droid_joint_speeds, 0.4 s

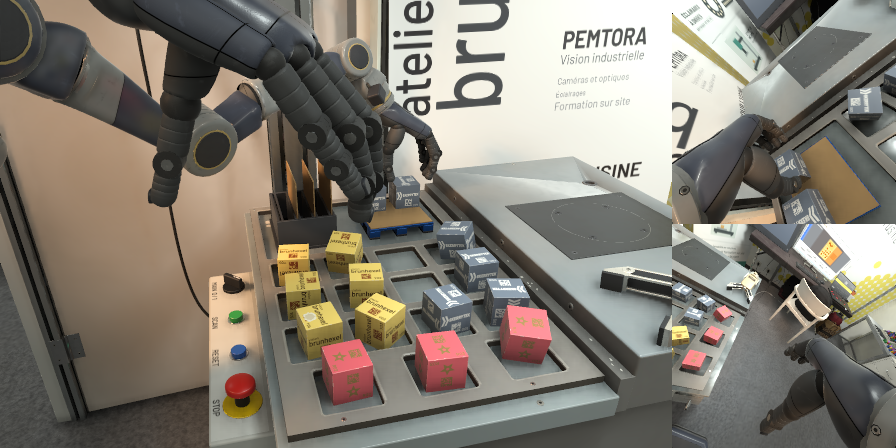R joints -83 78 47 114 -79 -100 -20, 398 -23 1040, 0 0 -100, 100 0 0, 96, tips 15 -12 123, 21 106 124, 4 106 125, -13 107 122, -28 104 102. L joints 54 58 -16 43 34 -69 -33, 551 617 804, 0 -2 -100, -98 -20 0, 57, tips 15 -11 125, 21 -83 125, 4 -82 126, -13 -83 122, -28 -85 109. Torso joints 495. Base. Camera 458 -308 1157, -5 89 -44, 100 4 -2

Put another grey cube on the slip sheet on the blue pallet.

[0.00, 0.00, 0.00, 0.00, 0.00, 0.00, 0.00, 0.00, 0.000, 0.000, 0.000, 0.000, 0.000, 0.000, 0.000, 0.000, 0.000, 0.000, 0.000, 0.000, 0.000, 0.000, 0.000, -0.21, -0.30, -0.19, 0.61, -0.22, -0.09, 0.62, 0.40, 0.000, 0.000, 0.000, 0.000, 0.000, 0.000, 0.000, 0.000, 0.000, 0.000, 0.000, 0.000, 0.000, 0.000, 0.000, 0.000, 0.000, 0.000, 0.000]
